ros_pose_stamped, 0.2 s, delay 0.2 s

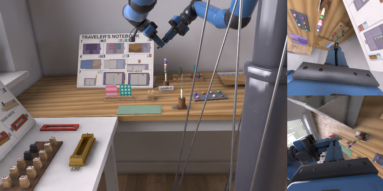R 583 -158 242, 22 72 -66, -25 -61 -75, 5. L 591 -135 224, -16 -64 -75, 96 -27 3, 10. Base. Camera -484 621 495, 79 -47 -39, -53 -85 -5
right_pose: {position: {x: 0.5830, y: -0.1583, z: 0.2425}, orientation: {x: -0.896, y: 0.162, z: -0.046, w: 0.411}}
right_gripper: {position: 0.0049}
left_pose: {position: {x: 0.5906, y: -0.1346, z: 0.2237}, orientation: {x: 0.747, y: 0.563, z: -0.274, w: 0.223}}
left_gripper: {position: 0.0097}
base: {forward: 0.0000, left: 0.0000, turn_left: 0.000}

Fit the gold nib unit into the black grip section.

right_pose: {position: {x: 0.5835, y: -0.1549, z: 0.2398}, orientation: {x: -0.896, y: 0.162, z: -0.046, w: 0.411}}
right_gripper: {position: 0.0000}
left_pose: {position: {x: 0.5907, y: -0.1346, z: 0.2237}, orientation: {x: 0.747, y: 0.563, z: -0.274, w: 0.223}}
left_gripper: {position: 0.0000}
base: {forward: -0.0001, left: 0.0000, turn_left: 0.000}
